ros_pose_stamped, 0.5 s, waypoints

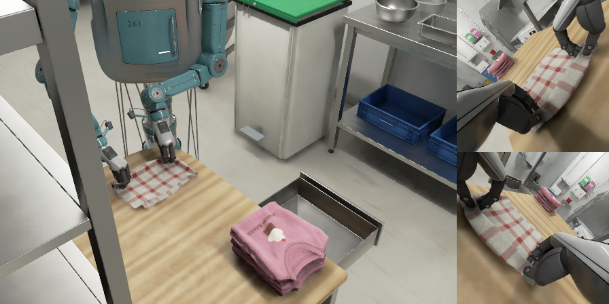R 500 -125 817, 3 2 -100, 73 68 4, 3, tips 17 41 122, 22 59 125, 4 58 124. L 396 24 816, 3 1 -100, -93 -36 -3, 1, tips 17 -42 122, 22 -58 124, 4 -59 124. Base. Camera 1677 63 1848, -78 11 -62, 14 99 0
right_pose: {position: {x: 0.5003, y: -0.1252, z: 0.8169}, orientation: {x: 0.398, y: 0.917, z: 0.016, w: 0.009}}
right_gripper: {position: 0.0029}
right_thumb: {thumb_x: 0.0173, thumb_y: 0.0407, thumb_z: 0.1223}
right_index: {index_x: 0.0219, index_y: 0.0588, index_z: 0.1248}
right_middle: {middle_x: 0.0040, middle_y: 0.0584, middle_z: 0.1242}
left_pose: {position: {x: 0.3957, y: 0.0241, z: 0.8161}, orientation: {x: -0.825, y: 0.565, z: -0.011, w: 0.012}}
left_gripper: {position: 0.0009}
left_thumb: {thumb_x: 0.0169, thumb_y: -0.0422, thumb_z: 0.1216}
left_index: {index_x: 0.0221, index_y: -0.0576, index_z: 0.1240}
left_middle: {middle_x: 0.0041, middle_y: -0.0587, middle_z: 0.1244}
base: {forward: 0.0000, left: 0.0000, turn_left: 0.000}

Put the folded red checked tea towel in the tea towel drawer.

right_pose: {position: {x: 0.5015, y: -0.1245, z: 0.8300}, orientation: {x: 0.393, y: 0.919, z: 0.014, w: 0.005}}
right_gripper: {position: 0.0000}
right_thumb: {thumb_x: 0.0185, thumb_y: 0.0619, thumb_z: 0.1126}
right_index: {index_x: 0.0206, index_y: 0.0430, index_z: 0.1186}
right_middle: {middle_x: 0.0043, middle_y: 0.0525, middle_z: 0.1217}
left_pose: {position: {x: 0.3971, y: 0.0274, z: 0.8304}, orientation: {x: -0.823, y: 0.568, z: -0.008, w: 0.009}}
left_gripper: {position: 0.0000}
left_thumb: {thumb_x: 0.0184, thumb_y: -0.0604, thumb_z: 0.1135}
left_index: {index_x: 0.0198, index_y: -0.0438, index_z: 0.1186}
left_middle: {middle_x: 0.0048, middle_y: -0.0522, middle_z: 0.1218}
base: {forward: 0.0001, left: -0.0003, turn_left: 0.000}
